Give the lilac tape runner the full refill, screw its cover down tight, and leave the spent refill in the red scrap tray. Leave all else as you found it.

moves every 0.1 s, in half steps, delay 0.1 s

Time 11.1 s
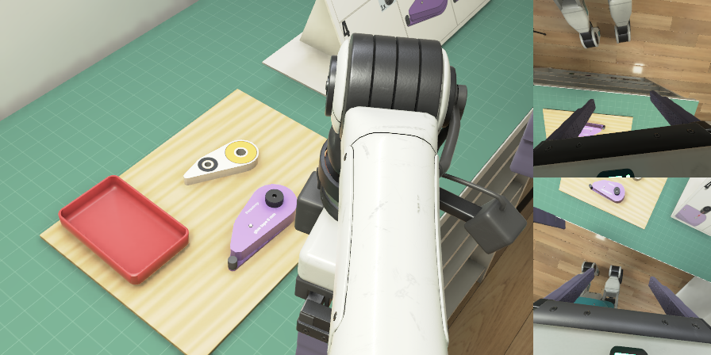C547 R565614376500600500540500592128e616560429 L516633328500600500460500408128e514573254

hold
B505500506
B518500520
B533501536
L493504500 B543502546
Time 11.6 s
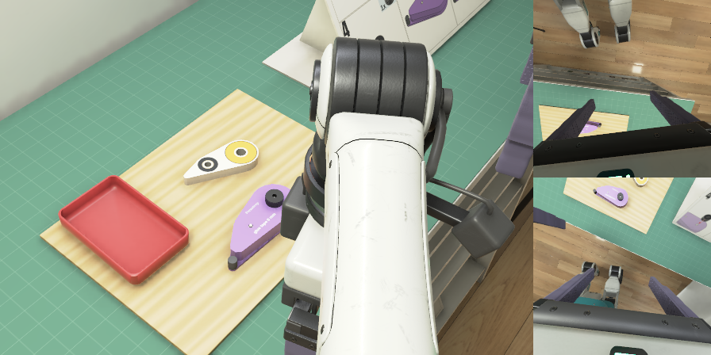C547 R558613375499600500536500593128e610560430 L511633326499600500464500407128e512573252

R494502498 B544502546
B535501537
B520500522
R506498502
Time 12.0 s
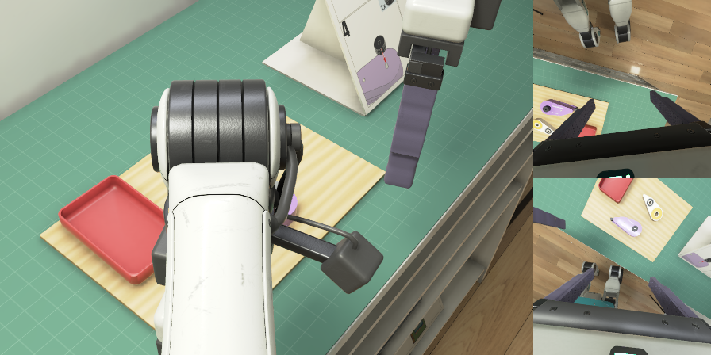C547 R533614372500600500525500597128e576560433 L493634318500600500475500403128e503573244

hold
hold
hold
hold
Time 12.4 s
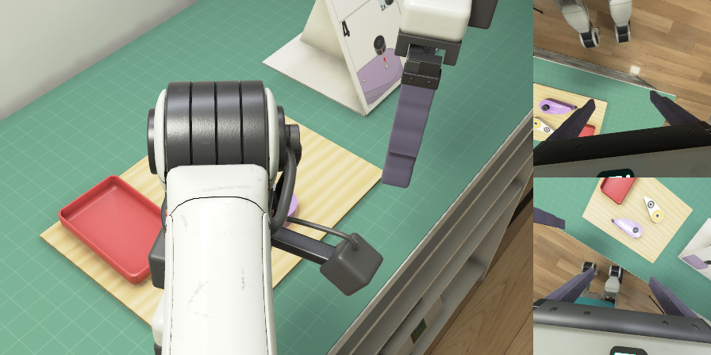C547 R532614372500600500524500597128e573560433 L492633317500600500476500403128e503573243

hold
L502500501
hold
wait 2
R496506502500510500460 L502504508503492495460
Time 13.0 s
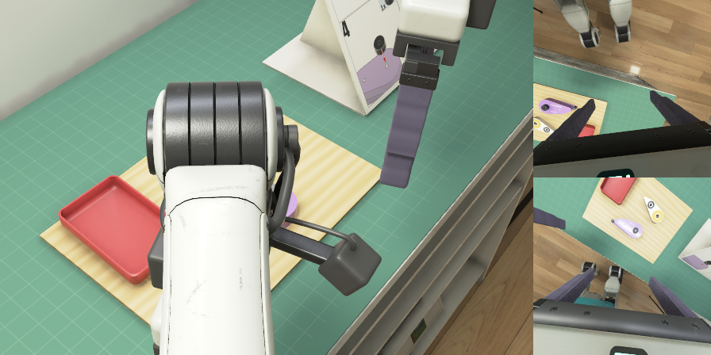C547 R532614372500600500524500597128e573560433 L492633317500600500476500403128e503573243

R490512505500520500460 L503506518508484488460
R481522511500534500460 L501510532511474479460
R474528514500548500500 L501514539515466474500
R471532515500556500460 L502516544517462470460
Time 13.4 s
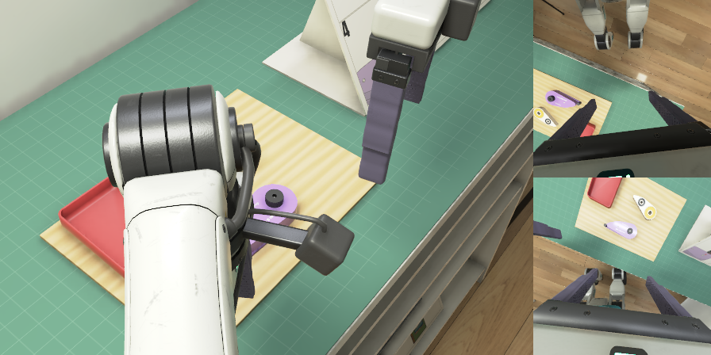C547 R529617373500600500539500592113e573561433 L493635321509599506489507401122e502576244

R469536515500560500460e498500499 L502514544517460470460
R468538517500560500460 L501514546517460470460
R468534517502560501460 L501512546517460470460
R469536518502560501500 L499512547518462471460
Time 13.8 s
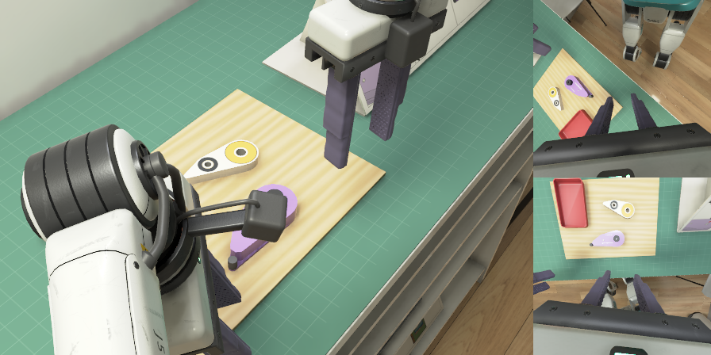C547 R522625377501600500579500561043e572562433 L493638332529592526526518405031e500584245

R468536517499562502500 L497512546518462471479
R468536517499562502500e492502497 L499512547517460470500
R470536517500560500500 L499510547517460470500
R469536515502560501500 L495510544518460471500
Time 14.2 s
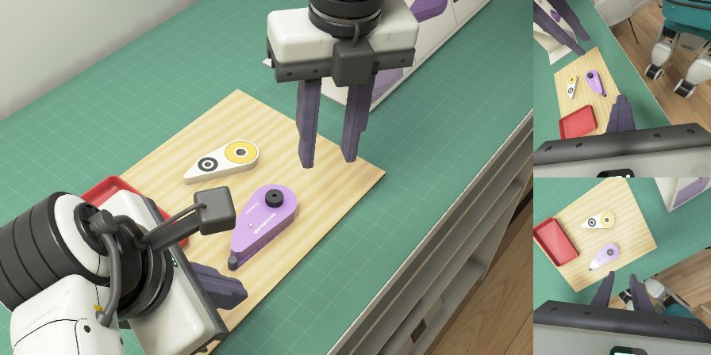C547 R515634381501600500598499518036e569563433 L493641343537580547557520421000e499592243

R468536517502562501500 L494510546517460470500
R468536517499562502500 L494510546517462470500e505530482
R469536518499560502500 L494510546517462473500e506530480
R473532516500556500500 L493510543516462472500
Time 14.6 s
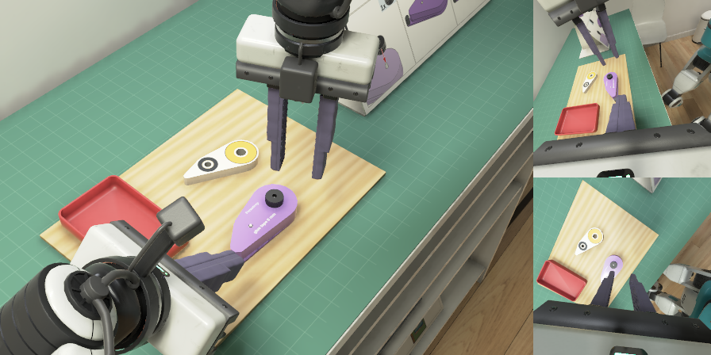C547 R507642385501600500595499470036e566565431 L491643353536564568582513444000e499600240

R475528513502548501500e487500491 L493508541516464472500
R482522510502536501500e490498493 L492506531513470480500
R488512507499522502500e495500497 L494504520509480487500
R493506503499510502500e498500499 L498502511504490493500
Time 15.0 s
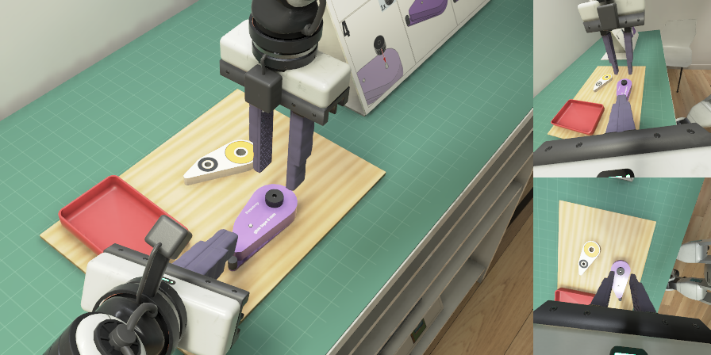C547 R503647387501600500580500441036e563566430 L490645361528550582594501467000e501607237

hold
hold
hold
R500512500500516500500 L506508513
R500524500500536500500 L509516530
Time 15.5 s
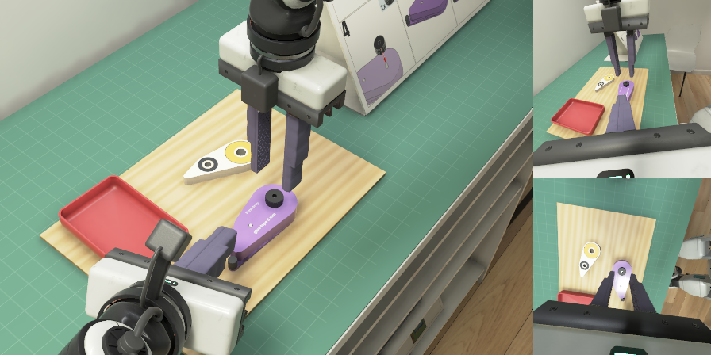C547 R502648388500600500579500439036e563566430 L489645362526549583595500470000e501608237

R502534501500546500500 L515524547500502500500
R502536501502546501500 L518530557
R500536500500530500500 L516532549
R500530500500510500500 L510528533
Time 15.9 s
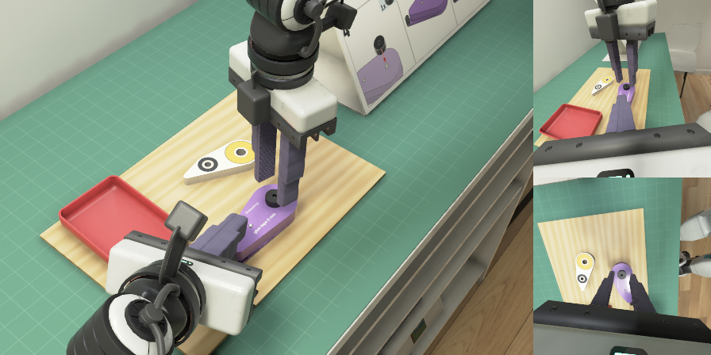C547 R502654388500600500559500419036e561567429 L492649370527549583595500469000e500611245

R500518500 L505526518
R500506500500500500465 L501522506
L500512500
L500504500
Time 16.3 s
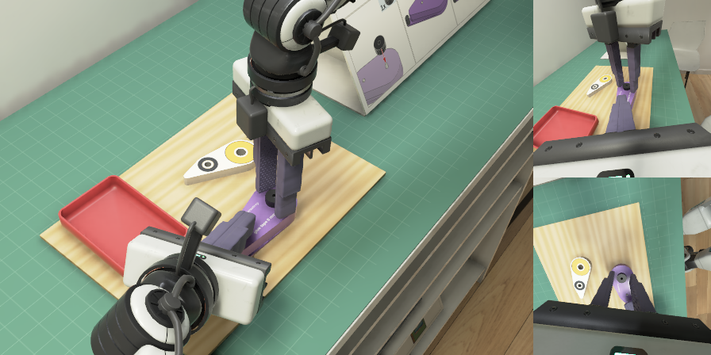C547 R502659388500600500552500414036e560569429 L494656376527549583595500469000e500614250

hold
hold
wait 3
L500502500
L500508500
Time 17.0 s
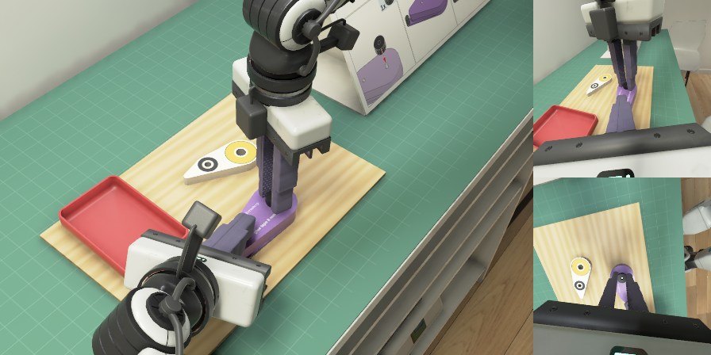C547 R502659388500600500552500414020e560569429 L494656376527549583595500469000e500615250

L500514500
L500514500
hold
L501516498
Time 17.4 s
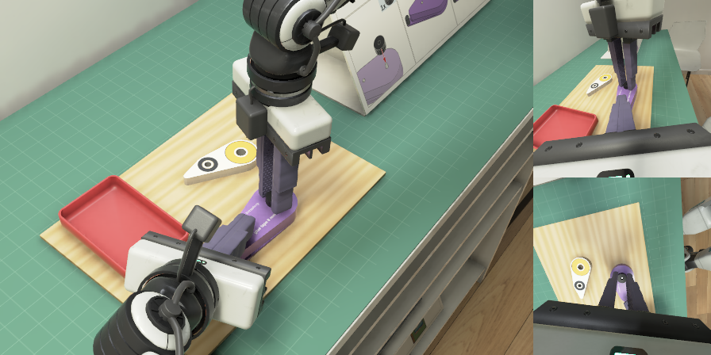C547 R502659388500600500552500414020e560569429 L494657376527548584595501469000e500616250

hold
hold
R500498500500458500500 L499518497
R500498500500414500500e502506504 L499520497
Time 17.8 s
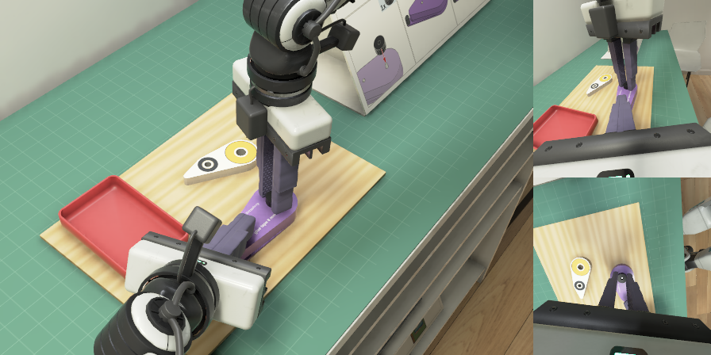C547 R502659388500600500556500417020e560569429 L494657377527547584595501469000e500616250

R500498500500400500500
R498498499500402500500
R498500499500402500500 L502522497
R498500499500400500500e501510506
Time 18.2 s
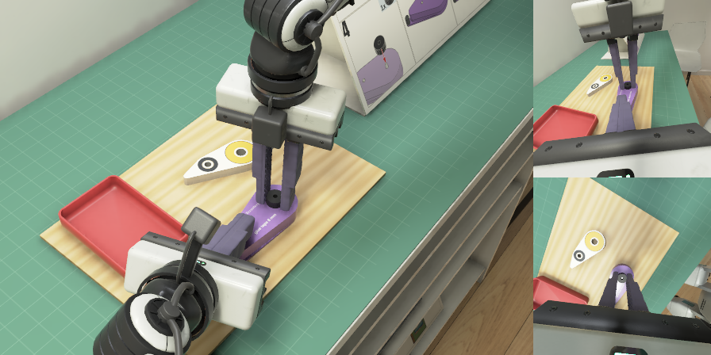C547 R502659388500600501597500477020e560571431 L494657377527547584595501469000e500616250

R500500500500400500500
R500500500500402500500
R500500500498402499500
R500500500498400499500e502506504 L500524496
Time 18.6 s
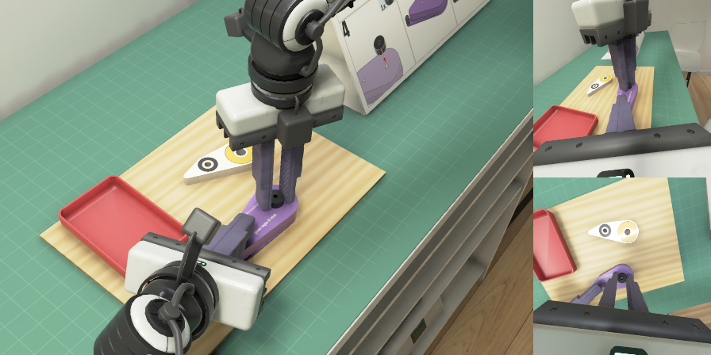C547 R502659388500600501590500543020e560574432 L494657377527547584595501469000e501617250

R500500500500400500500
R500500500500402500500
R500500500498402499500
R500500500498400499500e502508504
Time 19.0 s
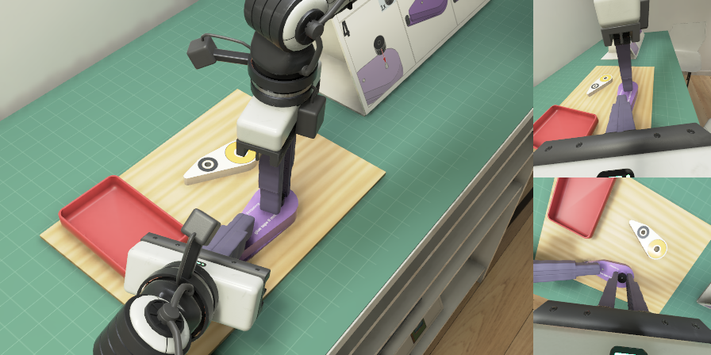C547 R502659388500600500526500596020e560576433 L494657377527546584595501469000e501617250

R500500500500400500500
R500500500500408500500
R500500500498444499500
hold
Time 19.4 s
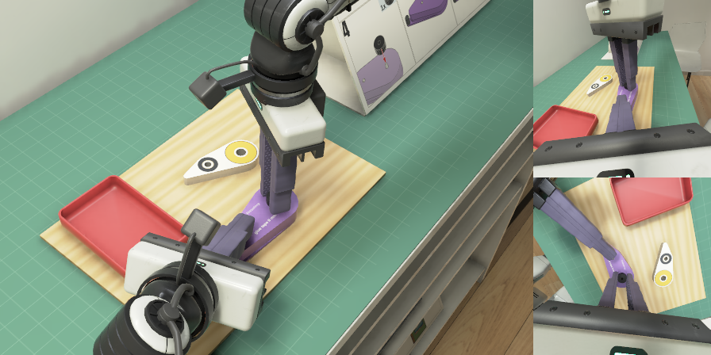C547 R502659388500600500458500591020e560579434 L494657377527546584595501469000e501617250

R500500500500498500500
hold
R499500502500500500512
hold
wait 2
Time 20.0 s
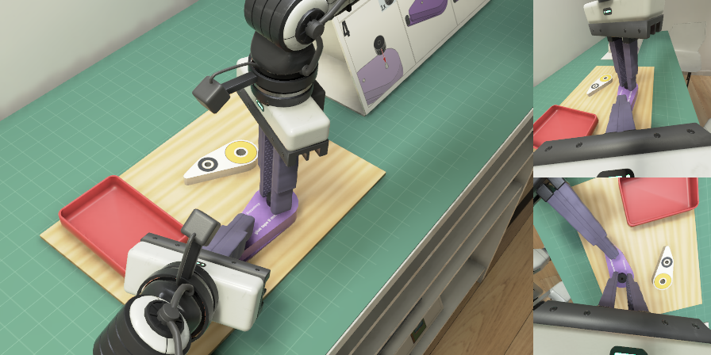C547 R502659388500600500455500589020e560579434 L494657376527546584595501469000e501617249

hold
hold
R498500499500508500500
R498500499498546499500e501490498
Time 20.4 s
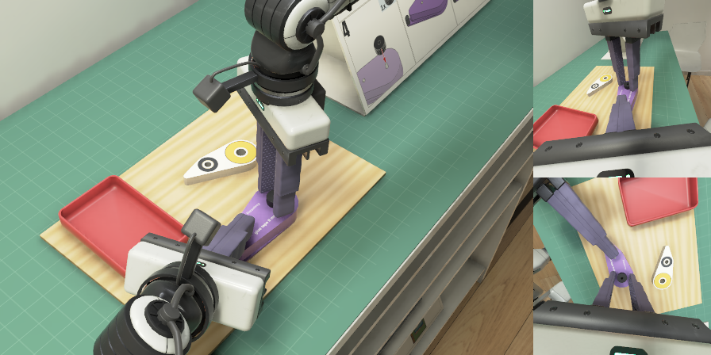C547 R502659388500600500455500589032e560579434 L494657377527546584595501469000e501617250

R499502502498586499500
R499502502500604500500
R499502502500606500500e500488496
R497502501500606500500
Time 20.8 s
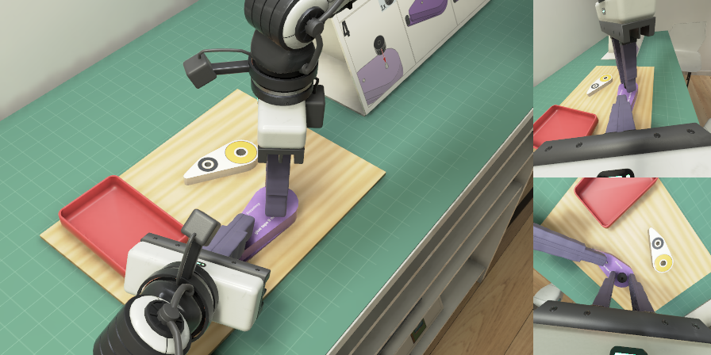C547 R502659388500600500509500600032e561577433 L494657376527547584595501469000e501617250

R497500501500608500500
R500502500500608500500e499486494
R500502500500606500500
R499500502498606499500
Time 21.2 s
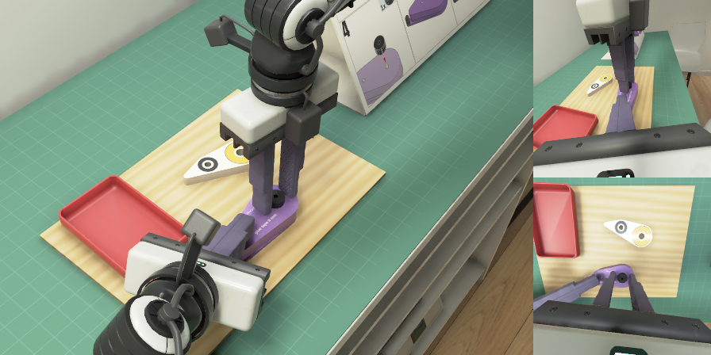C547 R502659388500600500573500569032e560574432 L494657377527546584595501469000e501617250

R499500502498608499500e500488496
R499502502500608500500
R497502501500606500500
R497502501500606500500e500484493
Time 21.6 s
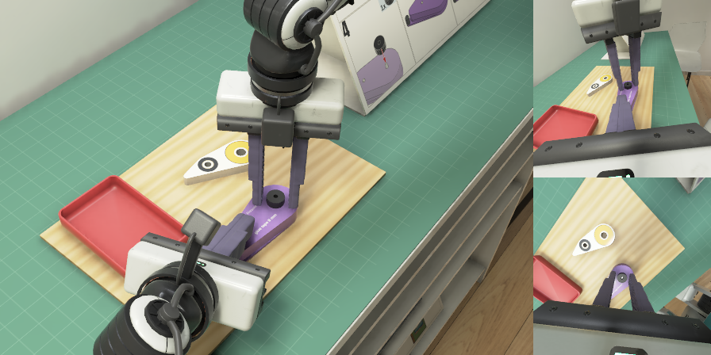C547 R502659388500600500600500493032e560572431 L494657377527547584595501469000e501617250

R499500502500606500500
R500500500500606500500
R500502500500608500500
R499502502500608500500e500498500
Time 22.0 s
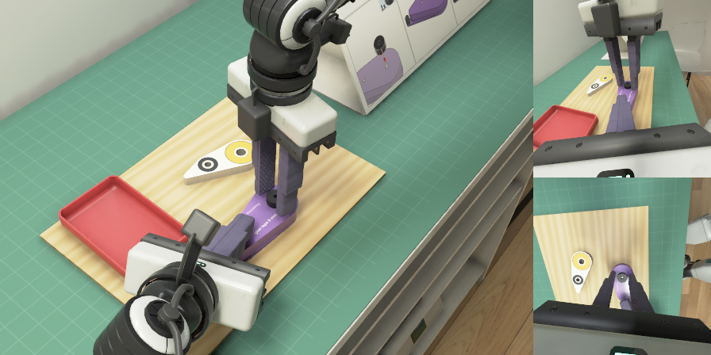C547 R502659388500600500563500422032e560569430 L494657376527546584595501469000e501617250

R497502501500606500500
R497502501500606500500
R498500499500608500500e501506503
R500500500500608500500
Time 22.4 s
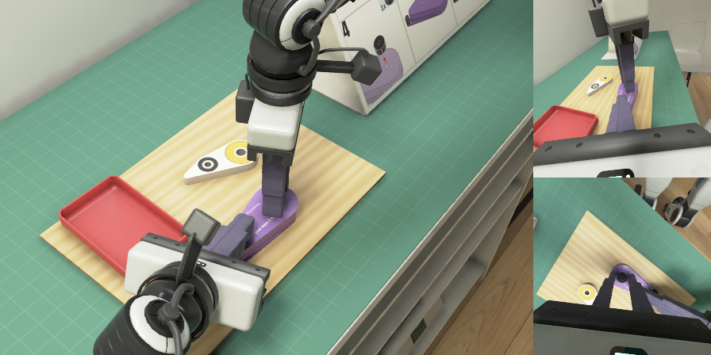C547 R502659388500600500475500403032e560568429 L494657377527547584595501469000e501617250

R499502502500606500500
R499502502500606500500e500500500
R497502501500606500500
R499502502500606500500
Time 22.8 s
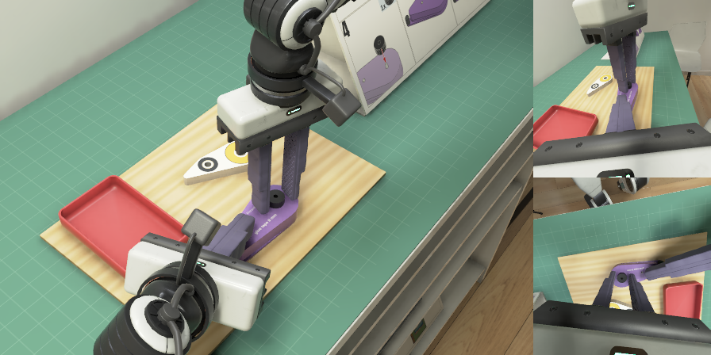C547 R502659387500600500412500453032e560568429 L494657376527546584595501469000e501617250

R499500502500608500500
R500500500500608500500
R498502499498598499500
R499502502498560499500
